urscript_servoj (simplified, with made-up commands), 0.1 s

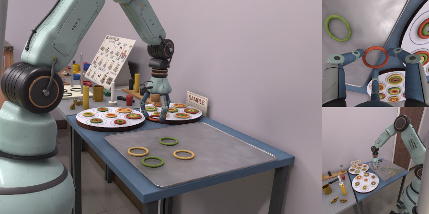R joints -9 21 107 -2 44 -63, 448 73 67, 0 0 -100, 28 96 0, 63, tips 0 -38 146, 35 20 147, -34 20 146. Torso joints 255. Base. Camera -294 -832 419, 62 74 -26, 78 -63 5
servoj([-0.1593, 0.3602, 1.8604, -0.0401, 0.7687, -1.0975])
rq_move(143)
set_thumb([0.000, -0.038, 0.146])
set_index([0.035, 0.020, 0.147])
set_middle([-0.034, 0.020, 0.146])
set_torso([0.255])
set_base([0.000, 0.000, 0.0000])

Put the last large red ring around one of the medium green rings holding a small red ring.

servoj([-0.2722, 0.3643, 1.8601, -0.0467, 0.7727, -0.9947])
rq_move(170)
set_thumb([0.000, -0.035, 0.146])
set_index([0.030, 0.017, 0.146])
set_middle([-0.030, 0.018, 0.145])
set_base([0.000, 0.000, 0.0001])
